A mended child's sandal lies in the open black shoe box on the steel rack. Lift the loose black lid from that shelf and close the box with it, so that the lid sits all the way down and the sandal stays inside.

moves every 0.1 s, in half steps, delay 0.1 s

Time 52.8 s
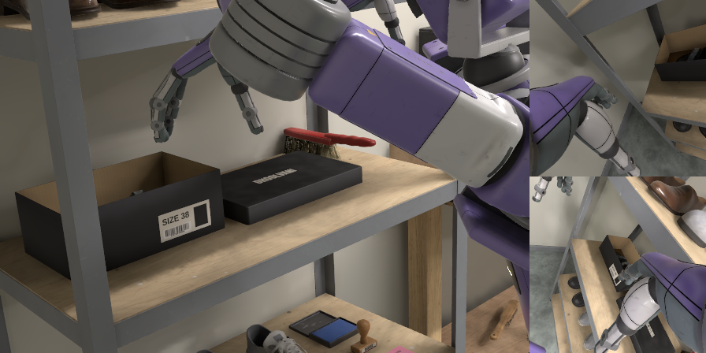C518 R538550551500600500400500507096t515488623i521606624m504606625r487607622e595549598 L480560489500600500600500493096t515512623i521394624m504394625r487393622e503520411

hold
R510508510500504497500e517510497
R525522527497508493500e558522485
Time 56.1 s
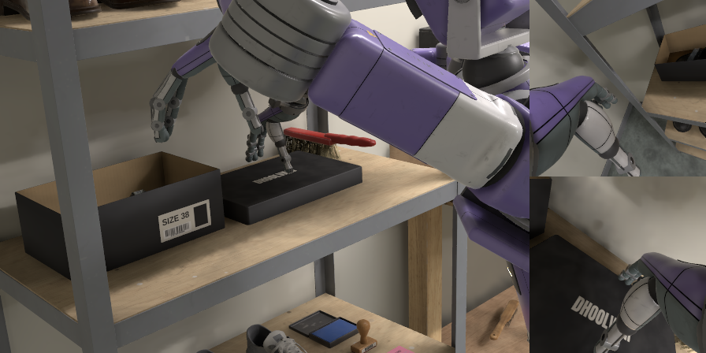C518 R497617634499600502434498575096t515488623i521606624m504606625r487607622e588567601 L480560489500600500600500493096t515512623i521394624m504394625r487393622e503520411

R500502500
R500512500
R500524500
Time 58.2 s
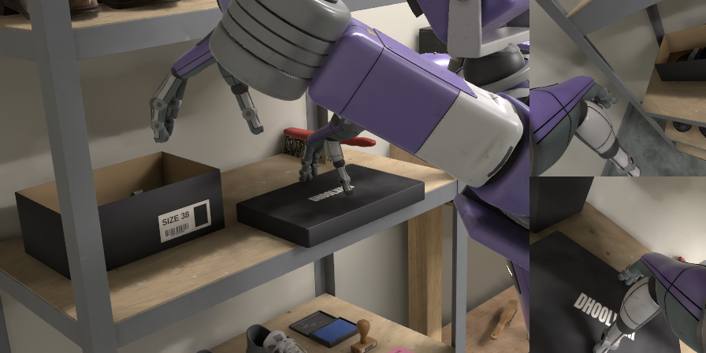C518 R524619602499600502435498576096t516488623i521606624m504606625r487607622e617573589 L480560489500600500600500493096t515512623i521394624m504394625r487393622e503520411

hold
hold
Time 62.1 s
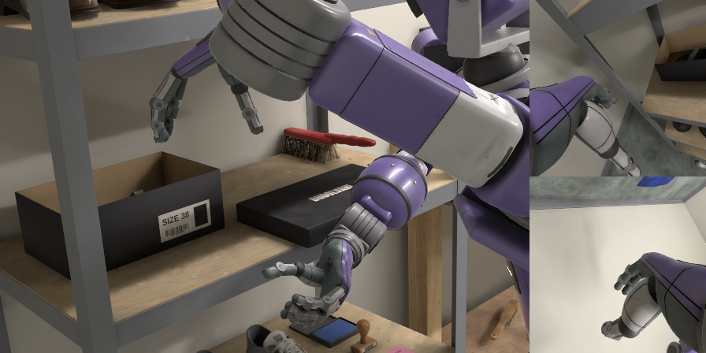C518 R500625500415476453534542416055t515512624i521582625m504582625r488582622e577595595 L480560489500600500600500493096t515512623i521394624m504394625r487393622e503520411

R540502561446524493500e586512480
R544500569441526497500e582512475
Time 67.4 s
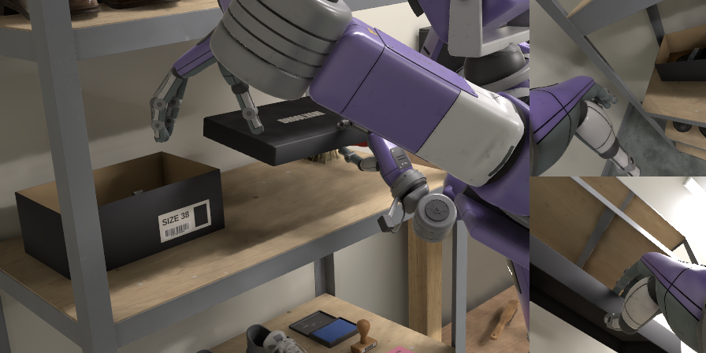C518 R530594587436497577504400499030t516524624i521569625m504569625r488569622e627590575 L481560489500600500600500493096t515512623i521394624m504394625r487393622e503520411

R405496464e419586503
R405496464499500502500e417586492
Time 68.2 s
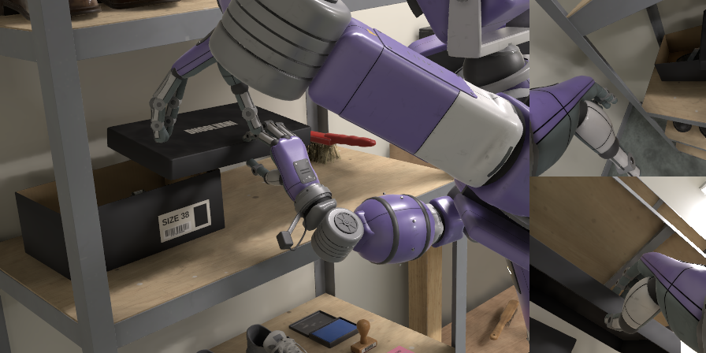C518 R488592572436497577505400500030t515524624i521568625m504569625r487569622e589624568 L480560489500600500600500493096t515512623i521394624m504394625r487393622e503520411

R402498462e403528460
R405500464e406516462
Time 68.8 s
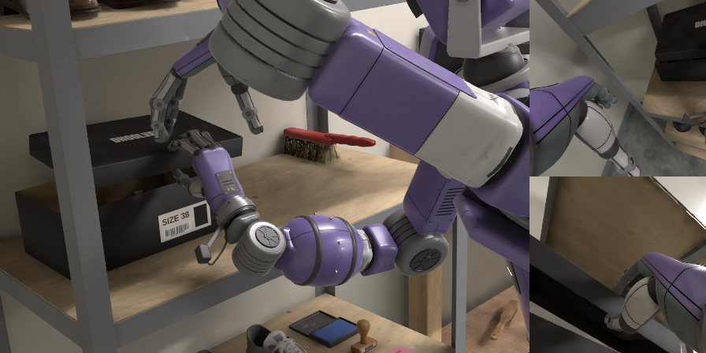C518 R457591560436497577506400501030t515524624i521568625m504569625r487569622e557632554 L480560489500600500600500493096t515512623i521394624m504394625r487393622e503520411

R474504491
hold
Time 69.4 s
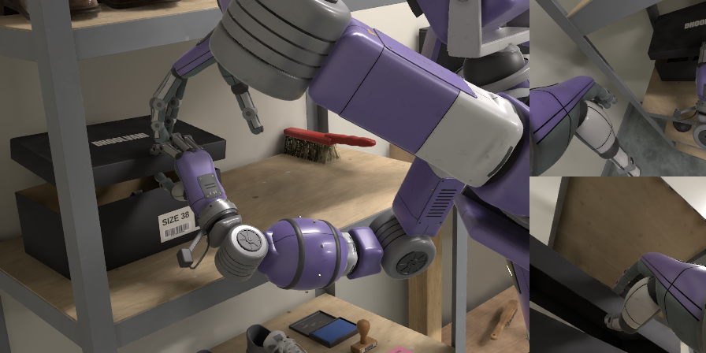C518 R452592559435497576506400501030t515524624i521568625m504569625r487569622e551631551 L480560489500600500600500493096t515512623i521394624m504394625r487393622e503520411

R501526498495500497500
R501530498495500497500
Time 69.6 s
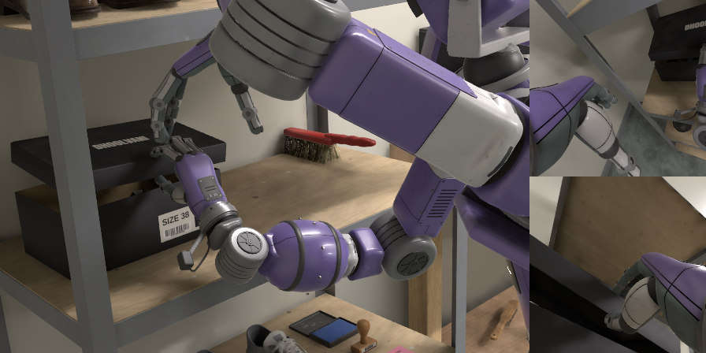C518 R452594559435499576505400502030t515524624i521568625m504569625r487569622e551631550 L480560489500600500600500493096t515512623i521394624m504394625r487393622e503520411

R498530499494500498500
R495520497
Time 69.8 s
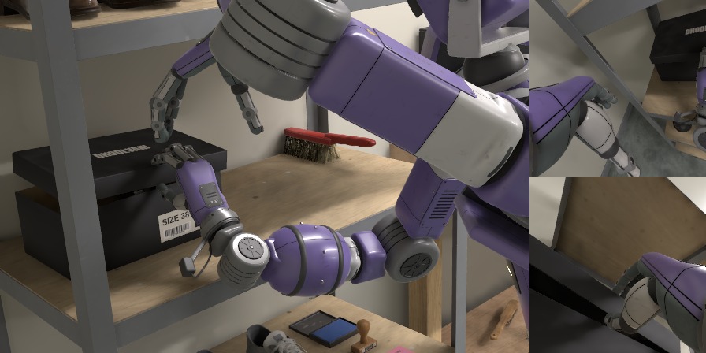C518 R452597559435501576504400504030t515524624i521568625m504569625r487569622e552632549 L480560489500600500600500493096t515512623i521394624m504394625r487393622e503520411

R493510493500502497500
R495510494503502492500
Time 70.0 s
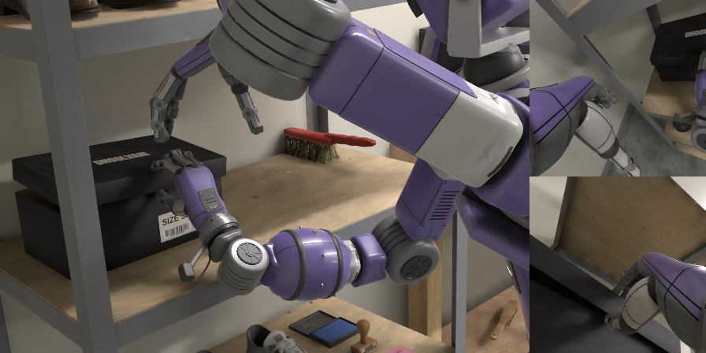C518 R452599558435502576503400506030t515524624i521568625m504569625r487569622e552632548 L480560489500600500600500493096t515512623i521394624m504394625r487393622e503520411

R495516497504500488500
R497518500501500488500
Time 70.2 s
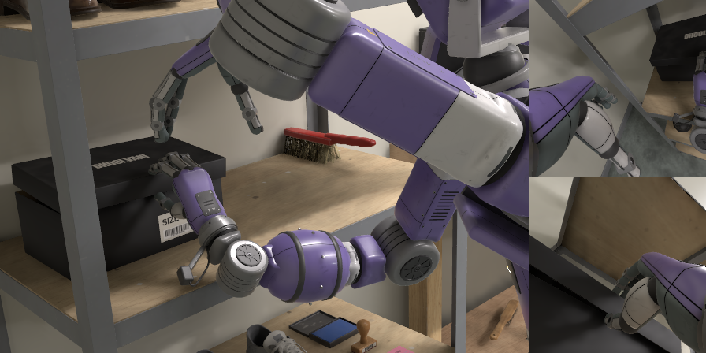C518 R451601557436504577500400504030t515524624i521568625m504569625r487569622e552633548 L480560489500600500600500493096t515512623i521394624m504394625r487393622e503520411

R499516502499500492500
hold
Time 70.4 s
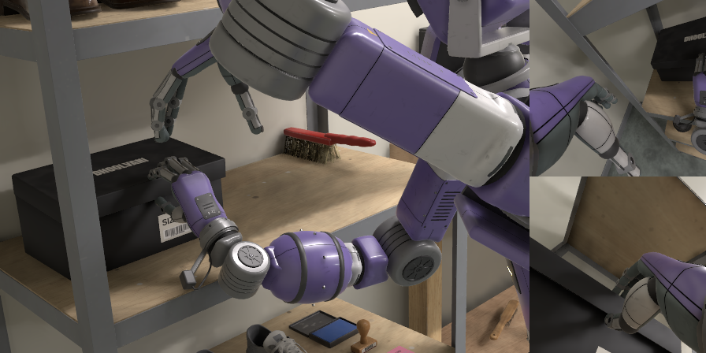C518 R451603558436507577495400504030t515524624i521568625m504569625r487569622e553633547 L480560489500600500600500493096t515512623i521394624m504394625r487393622e503520411

R500504500
hold
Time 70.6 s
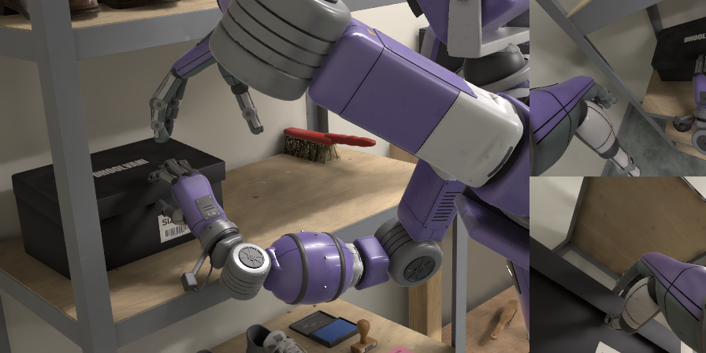C518 R451603558436507577495400505030t515524624i521568625m504569625r487569622e553633547 L480560489500600500600500493096t515512623i521394624m504394625r487393622e503520411

hold
R500502500497500498500t501518496i499490498m501496499r500497499
R500506500493500495500t500506499i500496500m500498500r500499500e502502501
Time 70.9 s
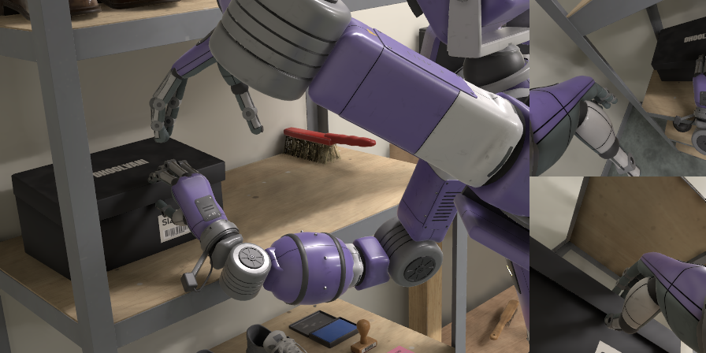C518 R451604558436507577495400505030t515524624i521568625m504569625r487569622e553633547 L480560489500600500600500493096t515512623i521394624m504394625r487393622e503520411

R503510495488500489500t500499500i500501500m500501500r500501500e505504493
R503512492482500484500t501495500i500504500m499503500r500503500
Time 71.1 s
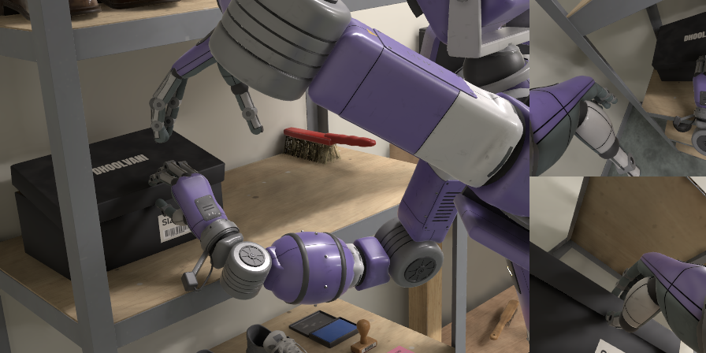C518 R451604558436510576493401507024t514528624i521566625m504567625r487567621e553633547 L480560489500600500600500493096t515512623i521394624m504394625r487393622e503520411

R503498492480498483500t500494500i500504500m500504500r500504500
R500486493480498483500t500493500i500507500m500507500r500508500
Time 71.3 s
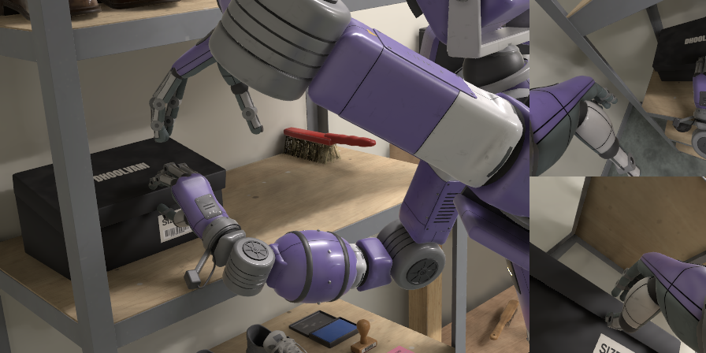C518 R451606557437519575487402514029t515525624i521568625m504569625r487569622e554634545 L480560489500600500600500493096t515512623i521394624m504394625r487393622e503520411

R497482498480500483500t500489500i500511500m500512500r500512500
R493482503480500483500t500485500i500516500m500516500r500514500
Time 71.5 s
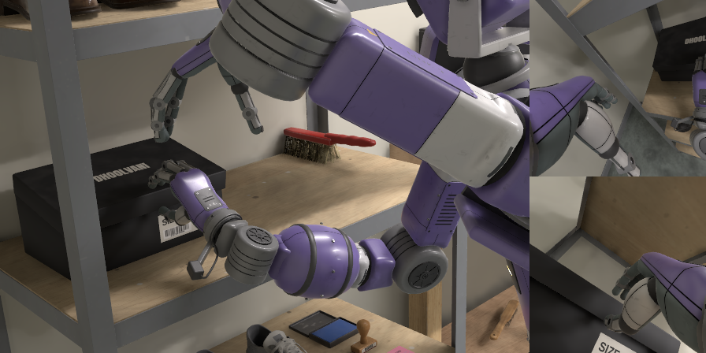C518 R451605556438529573480404521035t515521624i521571625m504572625r487572622e554635543 L480560489500600500600500493096t515512623i521394624m504394625r487393622e503520411

R492480504480500486500t500483500i500518500m500517500r500516500
R491480506480500486500t500487500r500513500e470490498
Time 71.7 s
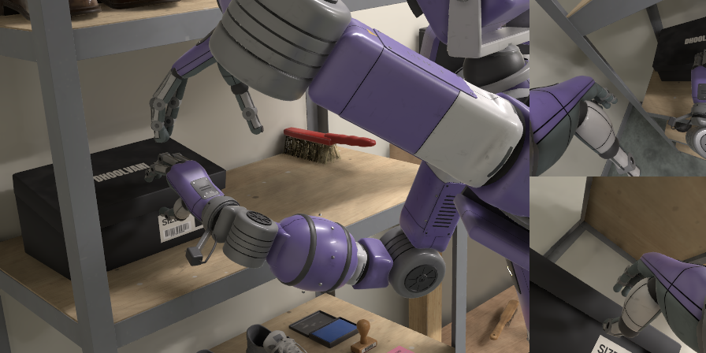C518 R451603556440538570474408529052t515514624i521580625m504581625r487581622e553635540 L480560489500600500600500493096t515512623i521394624m504394625r487393622e503520411

R489482509480500483500i500507500e462484512
R487486511480500483500e461484509
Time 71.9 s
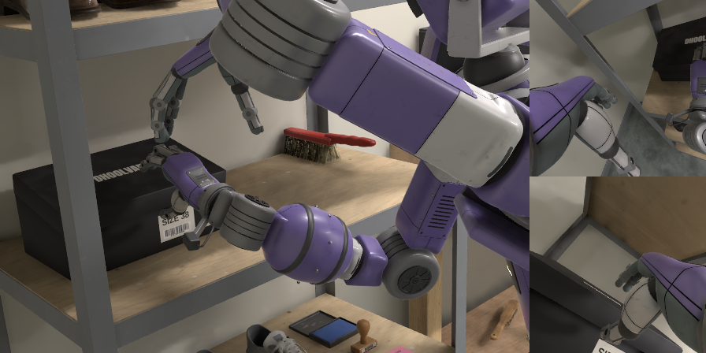C518 R450602556443547567470412535072t515504624i521591626m504591625r487590622e549634539 L480560489500600500600500493096t515512623i521394624m504394625r487393622e503520411

R487490511480500483500e461482509
R486490510480500483500e461478514
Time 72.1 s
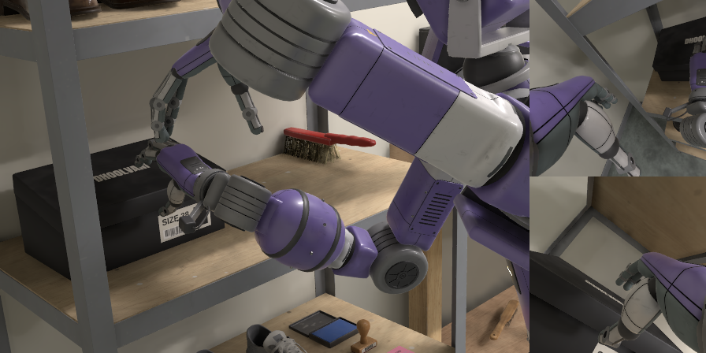C518 R448600558446555563464417542077t515501624i521593626m504593625r487593622e545632541 L480560489500600500600500493096t515512623i521394624m504394625r487393622e503520411

R482494514480498483500e461478509
R481496516480498483500e464480502
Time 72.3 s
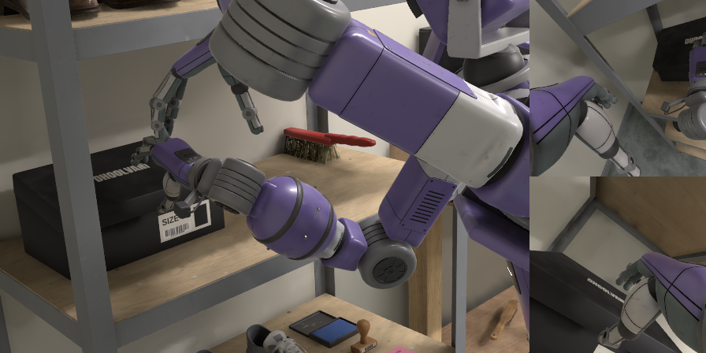C518 R447600558450563559459423548077t515501624i521593626m504593625r487594622e541630542 L480560489500600500600500493096t515512623i521394624m504394625r487393622e503520411

R484496516487500491500
R488496513
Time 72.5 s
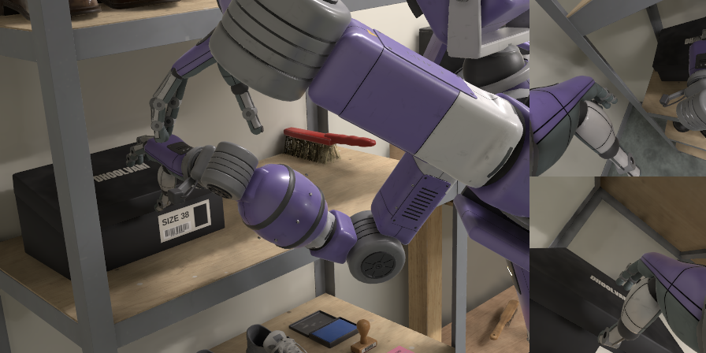C518 R445600560454571553453429553077t515500624i521593626m504593625r487594622e537628542 L480560489500600500600500493096t515512623i521394624m504394625r487393622e503520411

R492498511500500500500
R494496508
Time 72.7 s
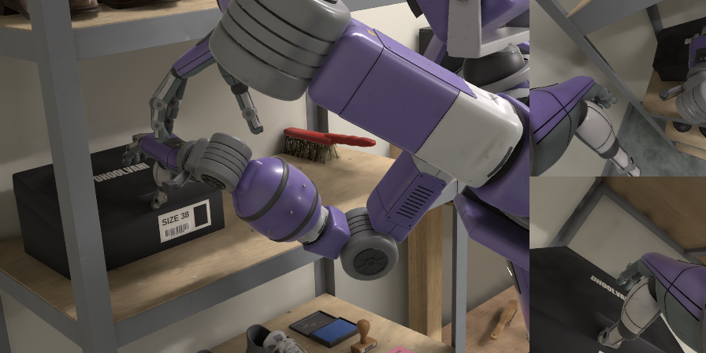C518 R444599561455572552453431555077t515500624i521593626m504593625r487594622e535627543 L480560489500600500600500493096t515512623i521394624m504394625r487393622e503520411

R495492507
R497490505
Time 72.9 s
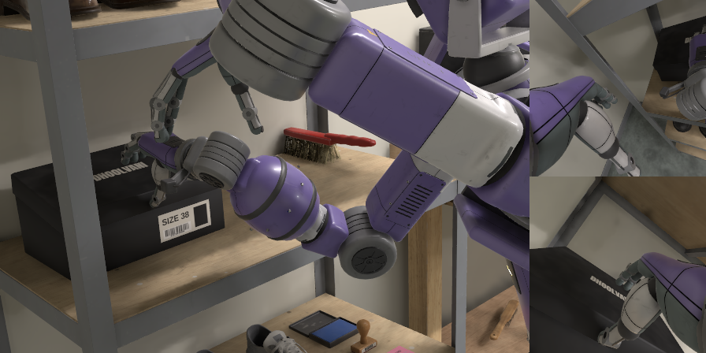C518 R443599562454572552453431555077t515500624i521593626m504593625r487594622e535626543 L480560489500600500600500493096t515512623i521394624m504394625r487393622e503520411

R498488503
R500490500t500501501
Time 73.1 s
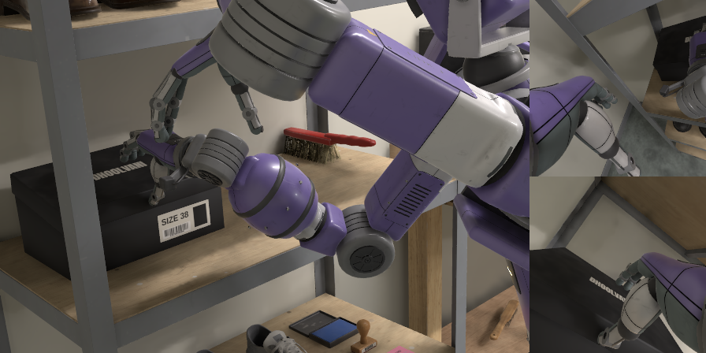C518 R443598563454572552453431555078t515500624i521593626m504593625r487594622e534626543 L480560489500600500600500493096t515512623i521394624m504394625r487393622e503520411

R502496494495500497500
R502506487491500491500
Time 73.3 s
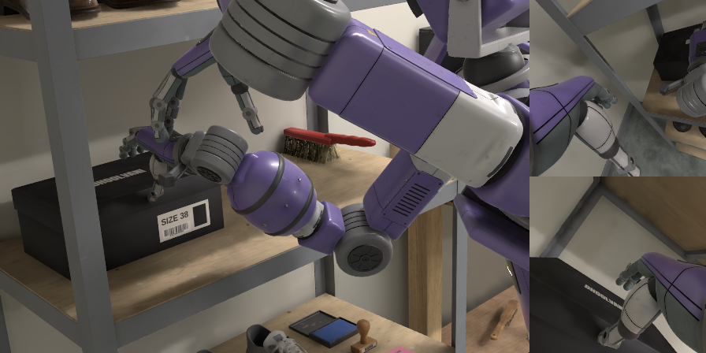C518 R443597563454572552453431554078t515500624i521593626m504593625r487594622e533625543 L480560489500600500600500493096t515512623i521394624m504394625r487393622e503520411

R496528485487500488500e491498491
R489546487485500487500e495494507
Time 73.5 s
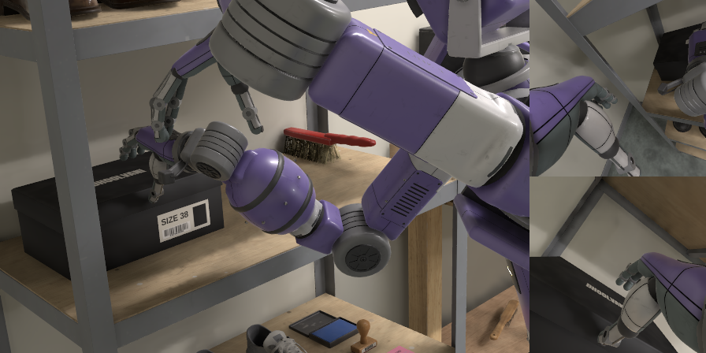C518 R443598561458576549450435557077t515501625i521593626m504593625r487594622e532625542 L480560489500600500600500493096t515512623i521394624m504394625r487393622e503520411

R492536494e496494512
R497512498497500498500
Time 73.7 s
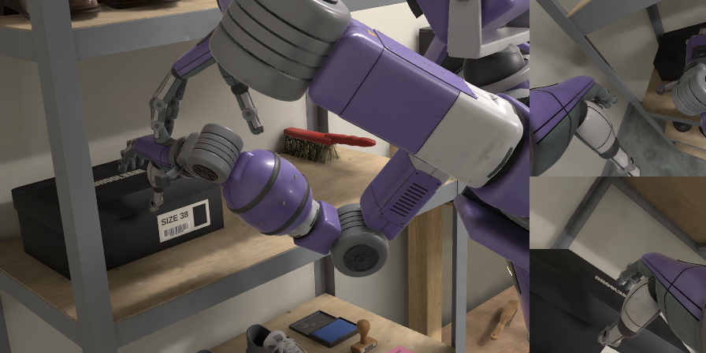C518 R442603560461580545447440560077t515501625i521593626m504593625r487594622e532624542 L480560489500600500600500493096t515512623i521394624m504394625r487393622e503520411

hold
hold
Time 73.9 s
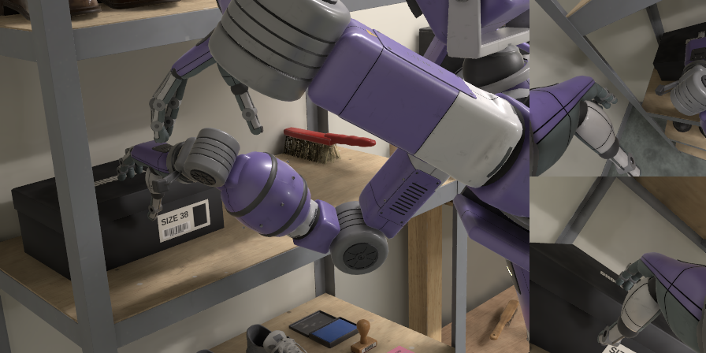C518 R442604560462581544447441561077t515501625i521593626m504593625r487594622e532624543 L480560489500600500600500493096t515512623i521394624m504394625r487393622e503520411

R500508500
R499516502
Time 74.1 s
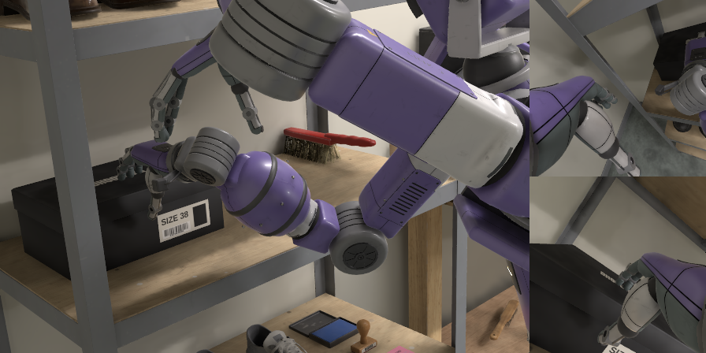C518 R442604560462581544447441561077t515501625i521593626m504593625r487594622e531624543 L480560489500600500600500493096t515512623i521394624m504394625r487393622e503520411

R499520502
R500520500
